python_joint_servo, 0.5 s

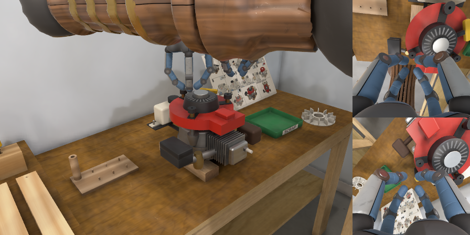R joints 47 82 -84 100 83 -97 44, 702 -235 1055, 0 0 -100, 99 15 0, 34, tips 0 -27 179, 26 0 179, 0 26 179, -26 0 179. L joints 20 88 -89 92 88 -91 -145, 690 -26 1055, 0 0 -100, 80 -60 0, 27, tips 0 25 177, 21 0 177, 0 -22 177, -21 0 177. Torso joints 377. Base. Camera 6 481 1373, 74 -49 -45, -57 -82 -4
right.servo_j([0.816, 1.430, -1.470, 1.753, 1.445, -1.691, 0.770])
right.gripper.move(0.034)
right.move_thumb(0.000, -0.027, 0.179)
right.move_index(0.026, 0.000, 0.179)
right.move_middle(0.000, 0.026, 0.179)
right.move_ring(-0.026, 0.000, 0.179)
left.servo_j([0.347, 1.530, -1.557, 1.598, 1.527, -1.586, -2.529])
left.gripper.move(0.027)
left.move_thumb(0.000, 0.025, 0.177)
left.move_index(0.021, 0.000, 0.177)
left.move_middle(0.000, -0.022, 0.177)
left.move_ring(-0.021, 0.000, 0.177)
torso.move(0.377)
base.move(0.000, 0.000, 0.000)

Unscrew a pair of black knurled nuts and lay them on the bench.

right.servo_j([0.817, 1.430, -1.468, 1.755, 1.447, -1.693, 0.771])
right.move_index(0.027, 0.000, 0.179)
right.move_middle(0.000, 0.027, 0.179)
right.move_ring(-0.027, 0.000, 0.179)
left.servo_j([0.351, 1.531, -1.555, 1.606, 1.526, -1.585, -2.523])
left.gripper.move(0.035)
left.move_thumb(0.000, 0.027, 0.179)
left.move_index(0.027, 0.000, 0.179)
left.move_middle(0.000, -0.027, 0.179)
left.move_ring(-0.027, 0.000, 0.179)
